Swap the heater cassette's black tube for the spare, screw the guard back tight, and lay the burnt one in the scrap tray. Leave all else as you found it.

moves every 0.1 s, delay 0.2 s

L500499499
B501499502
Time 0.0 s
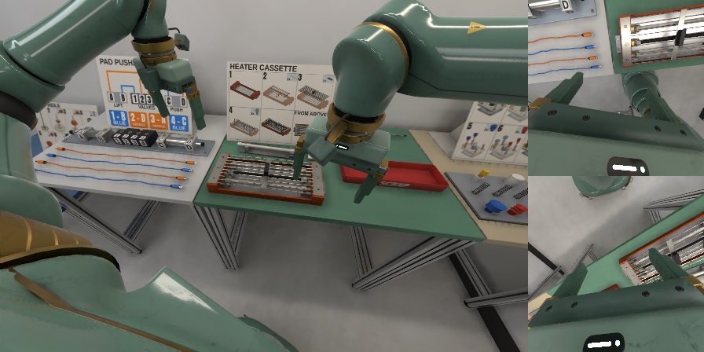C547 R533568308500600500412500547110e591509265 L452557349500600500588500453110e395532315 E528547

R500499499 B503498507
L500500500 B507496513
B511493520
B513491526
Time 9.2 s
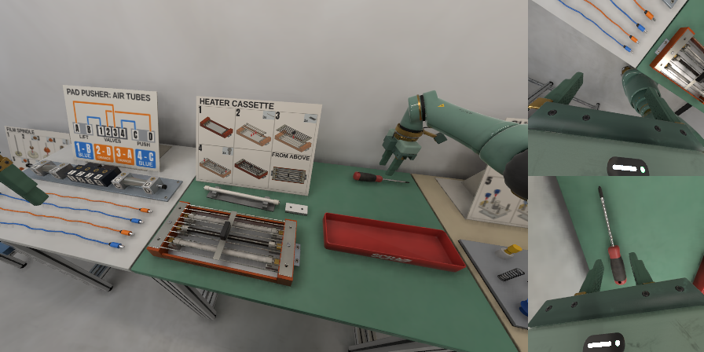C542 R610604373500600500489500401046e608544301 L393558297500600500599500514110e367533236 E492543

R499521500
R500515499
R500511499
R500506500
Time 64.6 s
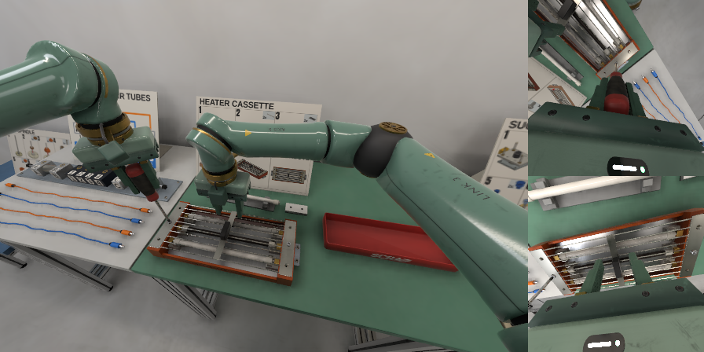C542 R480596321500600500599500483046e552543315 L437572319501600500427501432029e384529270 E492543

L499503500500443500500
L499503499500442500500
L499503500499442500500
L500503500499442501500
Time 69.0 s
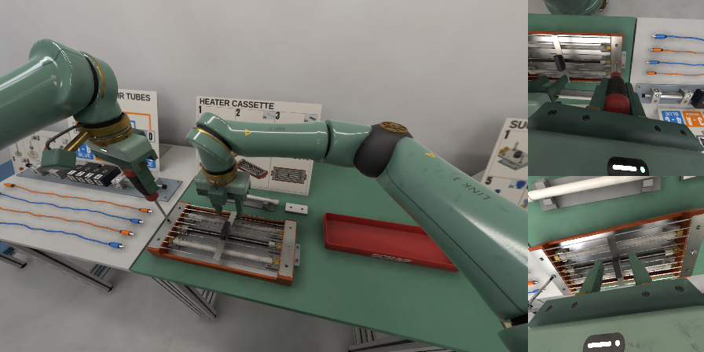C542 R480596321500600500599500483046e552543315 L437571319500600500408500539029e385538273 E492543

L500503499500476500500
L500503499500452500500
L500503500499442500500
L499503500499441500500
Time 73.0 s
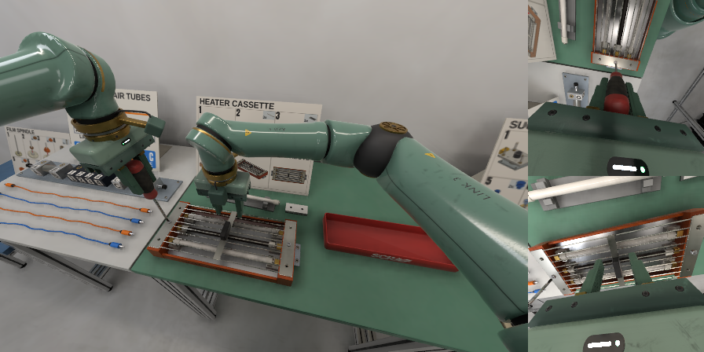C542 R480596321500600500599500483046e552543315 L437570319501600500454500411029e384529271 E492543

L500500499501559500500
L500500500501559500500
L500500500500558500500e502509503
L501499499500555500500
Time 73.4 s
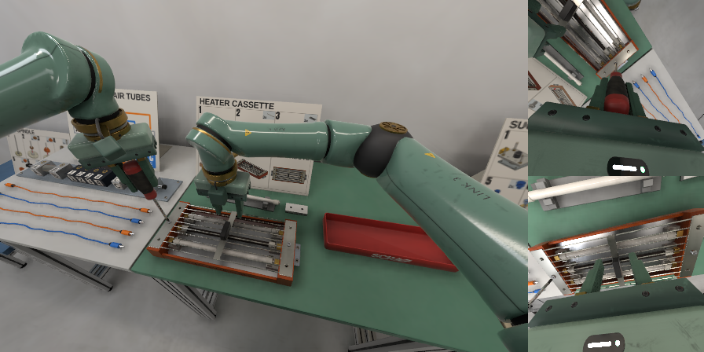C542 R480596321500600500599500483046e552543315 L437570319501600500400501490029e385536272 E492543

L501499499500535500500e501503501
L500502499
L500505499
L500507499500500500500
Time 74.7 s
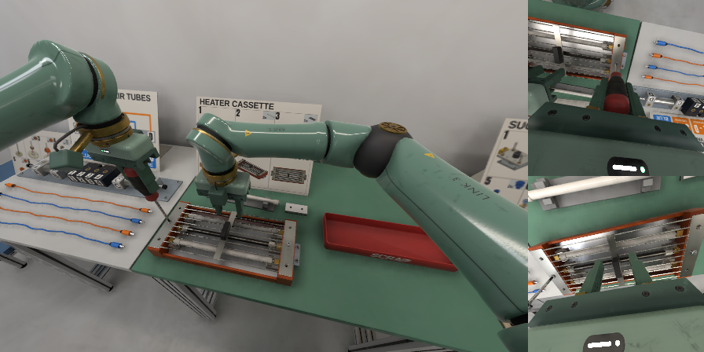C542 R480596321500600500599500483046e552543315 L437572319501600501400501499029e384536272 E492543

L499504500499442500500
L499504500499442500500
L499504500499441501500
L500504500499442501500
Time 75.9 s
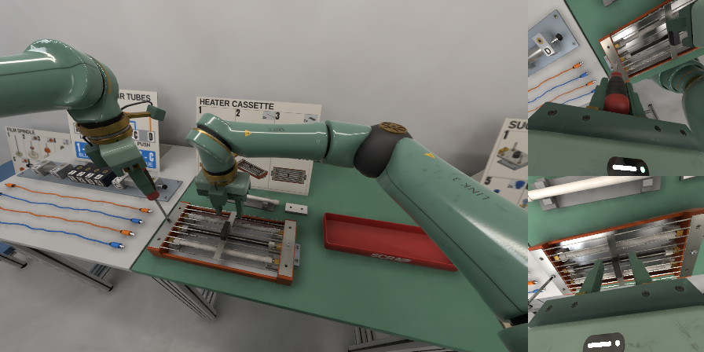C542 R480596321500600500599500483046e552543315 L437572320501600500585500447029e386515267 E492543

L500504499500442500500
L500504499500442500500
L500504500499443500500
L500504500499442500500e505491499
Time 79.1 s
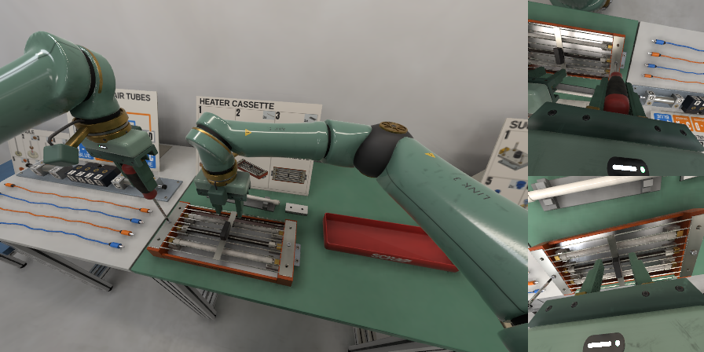C542 R480596321500600500599500483046e552543315 L437570319500600500405500532029e385538273 E492543

L500505500
hold
hold
L500504499499476500500
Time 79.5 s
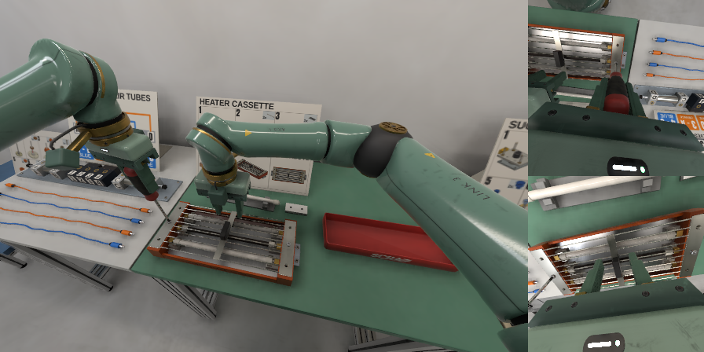C542 R480596321500600500599500483046e552543315 L437571319500600501405500532029e385539273 E492543

L500504499500452500500
L500504499500443500500
L500504500499442500500
L499504500499443500500
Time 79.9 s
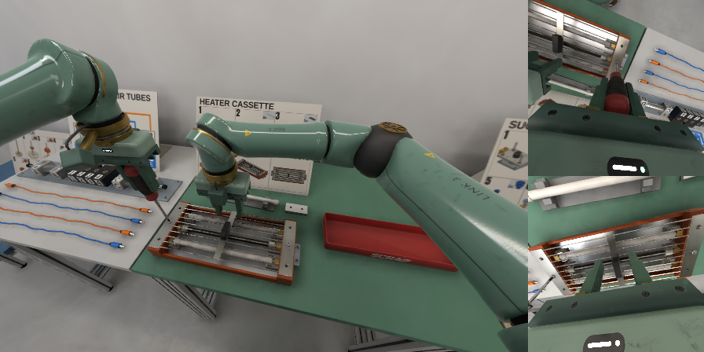C542 R480596321500600500599500483046e552543316 L437571319500600501403501477029e384534272 E492543

L499504500499442500500
L499504500499442500500
L499504500499443500500
L499504500499442500500
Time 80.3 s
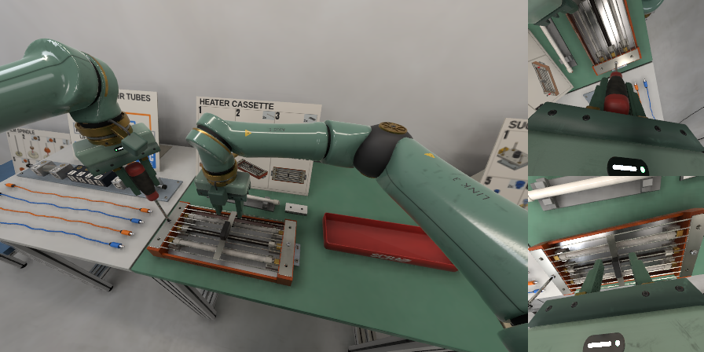C542 R480596321500600500599500483046e552543315 L437571319501600501444501417029e384526270 E492543

L500504500499442500500
L500504500499442500500
L500504500499443500500
L499504500500443500500
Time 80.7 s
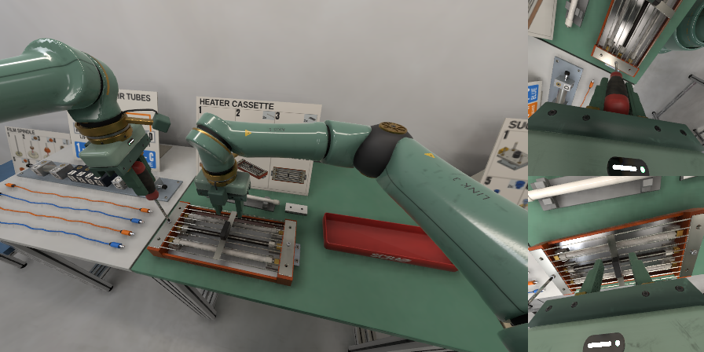C542 R480596321500600500599500483046e552543315 L437571319500600500527500404029e385519269 E492543

L499504500500442500500
L499504500499442500500
L500504500499442500500
L500504500500443500500
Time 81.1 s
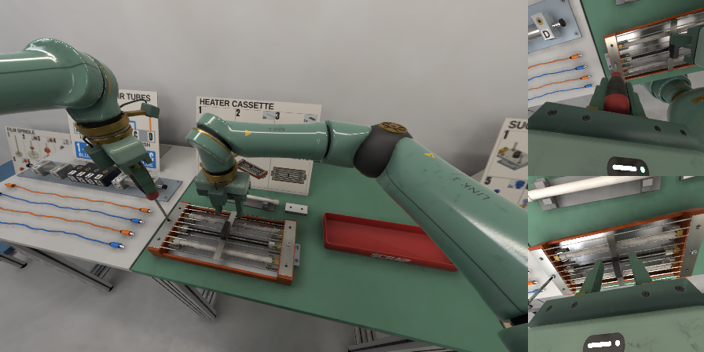C542 R480596321500600500599500483046e552543315 L437571319500600500594500467029e386512267 E492543

L500504499500442500500
L500504500500442500500
L500504500500443500500e505490498
L500504500500442500500e501499500
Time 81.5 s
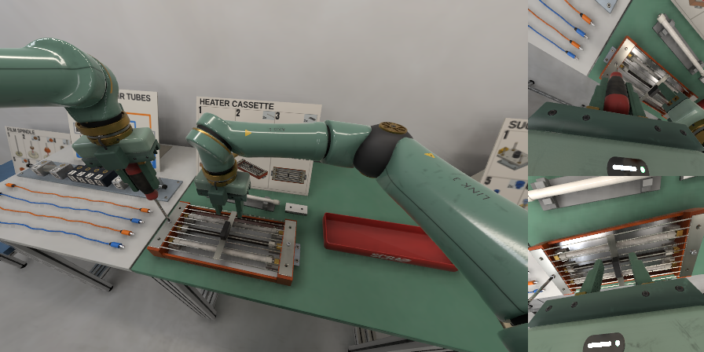C542 R480596321500600500599500483046e552543315 L437571319500600500587500549029e389505266 E492543

L499503500500448499500e500499499
L499499500500478499500
L500495500500513500500
L501494500500538500500
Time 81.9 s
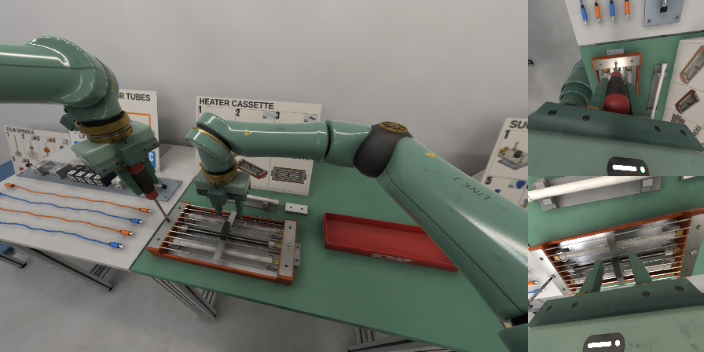C542 R480596321500600500599500483046e552543315 L437571319500600500541500591029e390503265 E492543

L501496499500552500500
L500499499500557500500
L500500499500559500500
L500500499500559500500
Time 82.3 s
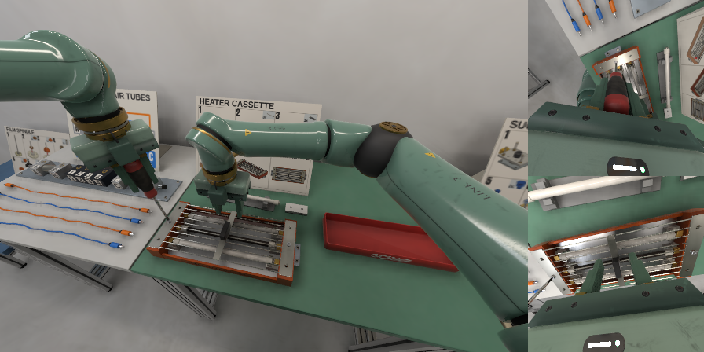C542 R480596321500600500599500483046e552543315 L437570319500600500591500542029e387509266 E492543

L500499499500559500500
L500499499500560500500
L501500499500559500500
L501500499500559500500
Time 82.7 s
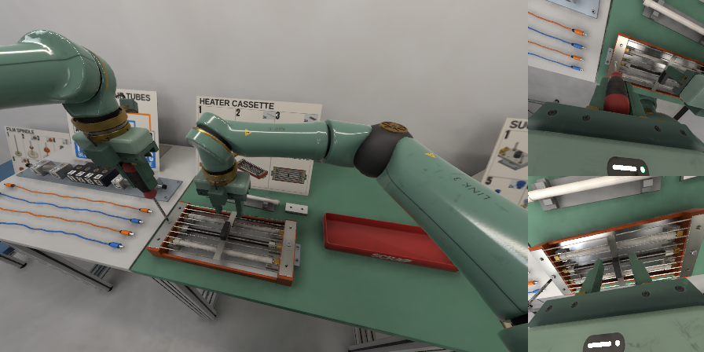C542 R480596321500600500599500483046e552543315 L437569319500600500594500465029e385517268 E492543

L500500499500559500500
L500500499500558500500e499512503
L501500499500558500500
L501499499500559500500
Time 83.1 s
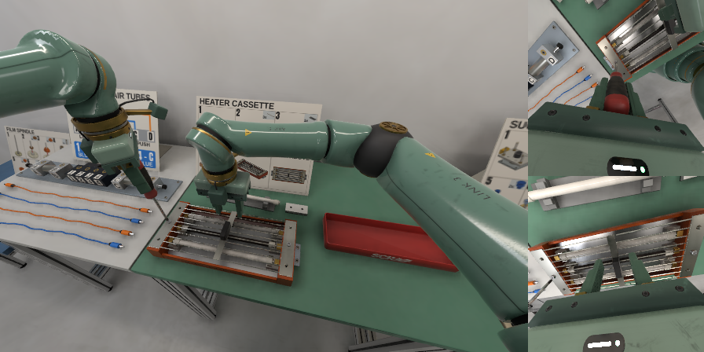C542 R480596321500600500599500483046e552543315 L437570319500600500521500402029e384524269 E492543

L501499499500559500500
L501500500500559500500
L500500500500559500500
L500500499500559499500
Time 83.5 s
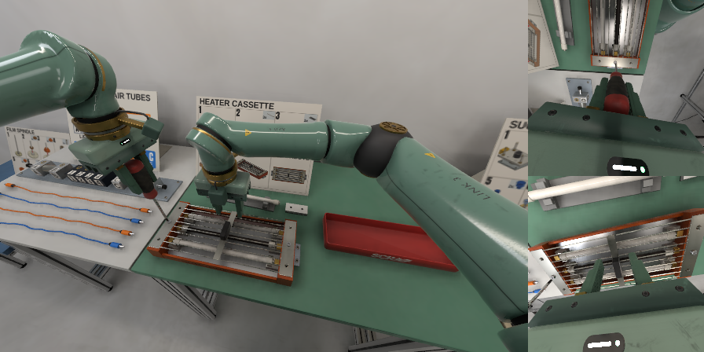C542 R480596321500600500599500483046e552543315 L437570319500600500445500416029e385531271 E492543

L500499499500559499500
L500499500500559500500e502510503
L501500500500555500500e501501501
L501500499501534500500
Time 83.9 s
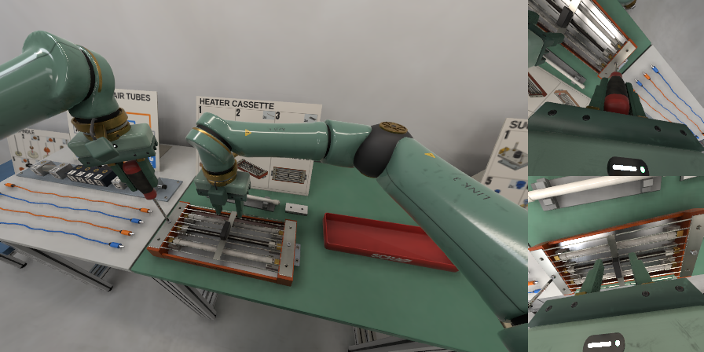C542 R480596321500600500599500483046e552543315 L437570319500600500400500502029e385537273 E492543

L500501499
L500505499500501500500
L500507499
L500505499
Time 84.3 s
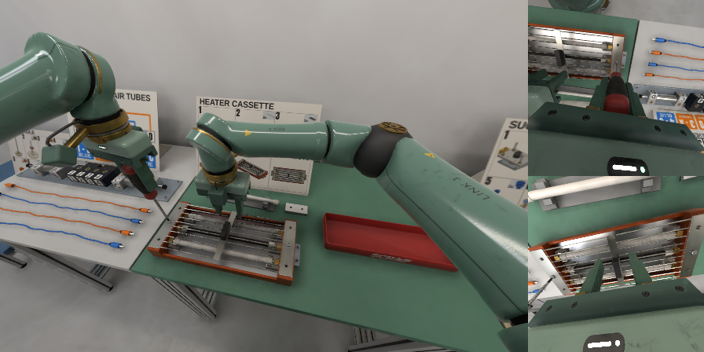C542 R480596321500600500599500483046e552543315 L437570319500600500405500532029e385538273 E492543

hold
L500504499499500500500
hold
L500504499499496500500
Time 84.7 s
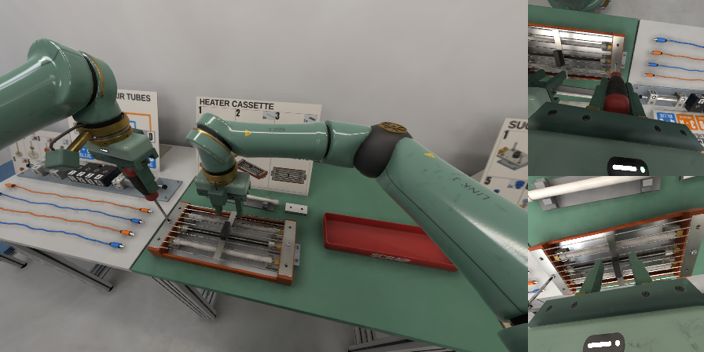C542 R480596321500600500599500483046e552543315 L437571319500600501405500532029e385538273 E492543

L500504500499476500500
L500504500499455500500
L500504500499445500500
L500504500499442500500
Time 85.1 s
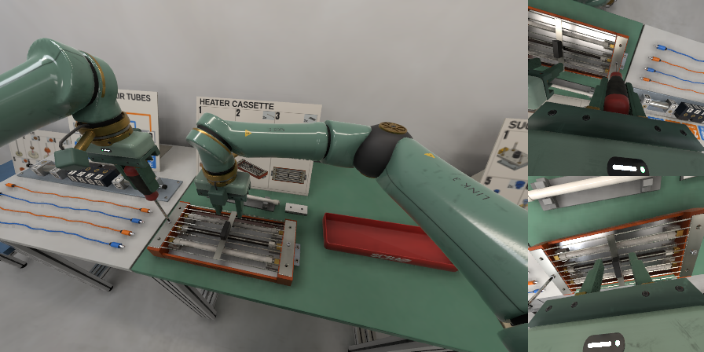C542 R480596321500600500599500483046e552543315 L437571319500600501401500487029e384535272 E492543

L500504500499443500500
L499504500499443500500
L499504499500442500500
L499504499500442500500
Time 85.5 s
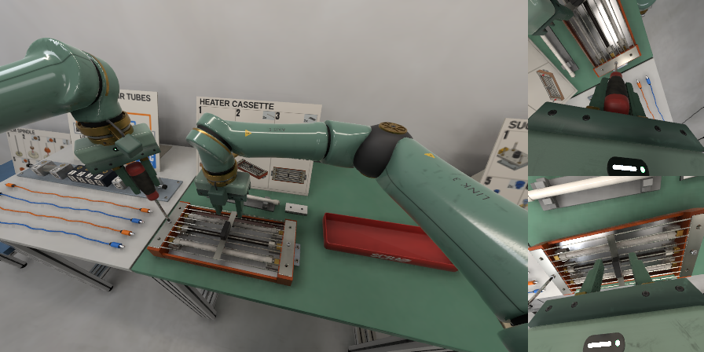C542 R480596321500600500599500483046e552543315 L437571319501600500445501417029e384528271 E492543

L499504500499443500500
L500504500499443500500
L500504500499442500500
L499504500499442500500
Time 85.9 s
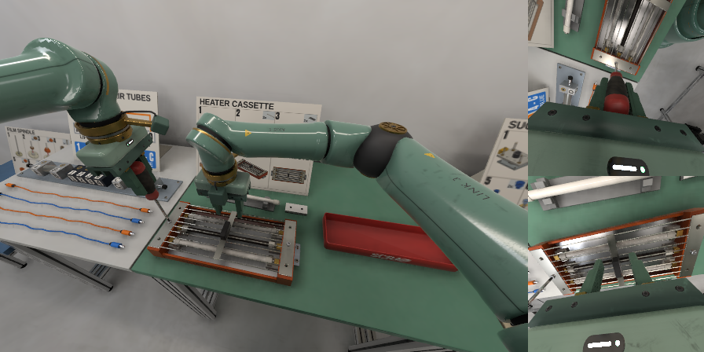C542 R480596321500600500599500483046e552543315 L437571319500600501516500401029e384521269 E492543

L499504500499442500500
L499504500499442500500
L500504500499443500500
L500504499500442500500
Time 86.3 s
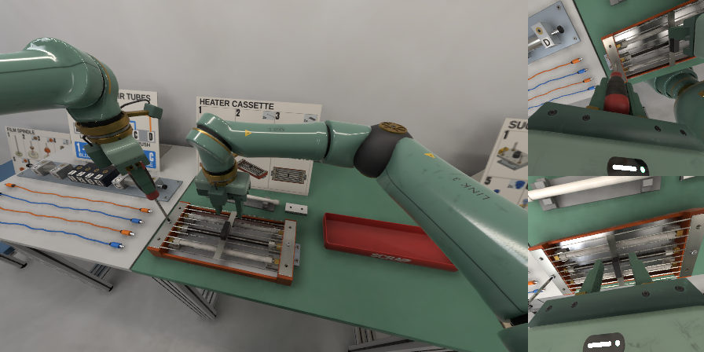C542 R480596321500600500599500483046e552543315 L437571320501600500590500457029e386514267 E492543

L500504499500442500500
L500504500499442500500
L500503500499442500500
L500503500500443500500e505490498
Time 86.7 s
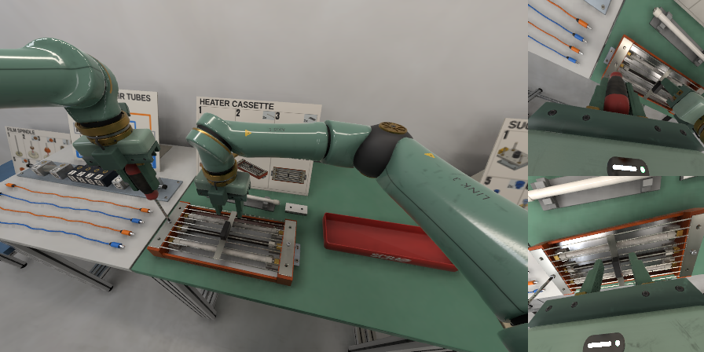C542 R480596321500600500599500483046e552543315 L437571319500600500595500531029e389506266 E492543

L499503499500443500500e500499499
L499503500500446499500
L499503500500466499500
L500503500500487500500
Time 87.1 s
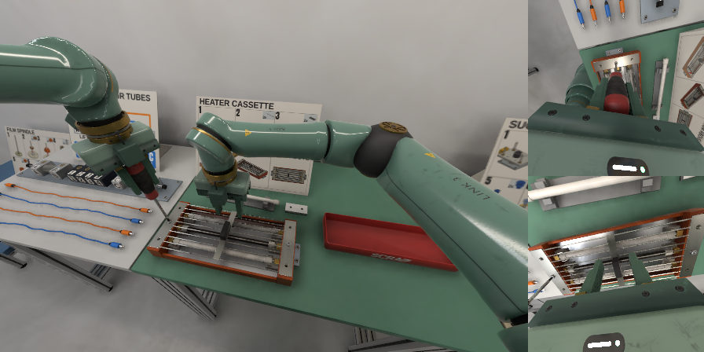C542 R480596321500600500599500483046e552543315 L437571319500600500542500591029e390503265 E492543

hold
L500503500500499500500
hold
R501499500500501500500 L500502500
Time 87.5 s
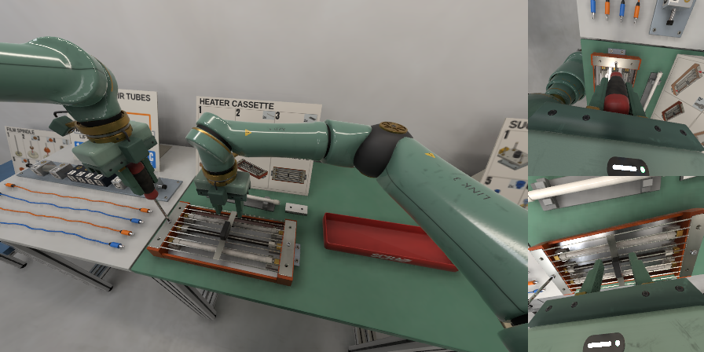C542 R480596321500600500599500483046e552543315 L437571319500600500532500595029e391502265 E492543

R503496501500505503500 L500497500
R506491501499510506500 L502491500500501499500
R513484502497519511500 L514482500501509494500
R519476503495527516500 L528478500503519489500
R522468504491535520500 L543478502506529482500
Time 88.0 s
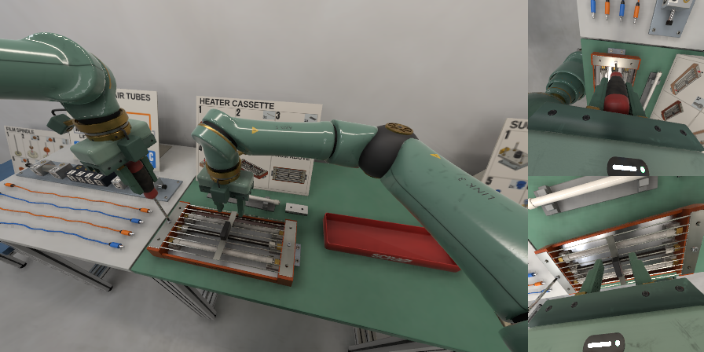C542 R482593321493600499596506472046e560545316 L438569319502600500534499594029e391501264 E492543

R523463505487539523503 L555481503510537477500
R521459505482540524500 L561492503515542474500
R517458504478538523504 L562505503519541474500
R513460503477533521500 L556513503520536476500
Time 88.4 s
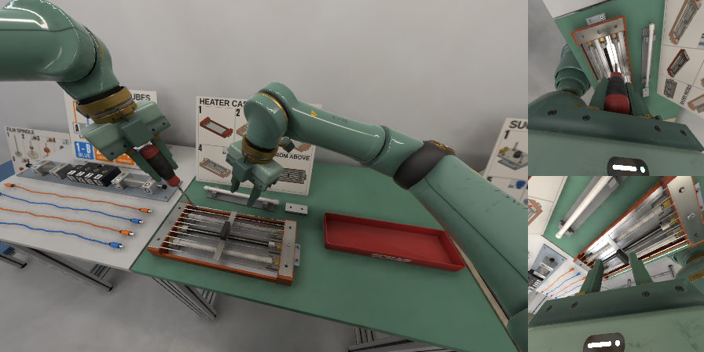C542 R492576323457590496555523420049e581555312 L461560321536593504574469560029e389510268 E492543

R509465502478527518500 L546514502519528480500
R506473500483519513500 L532510501515519485500
R503484500489511509500 L520506500510511491500
R496496499495505504500 L509503499505505496500
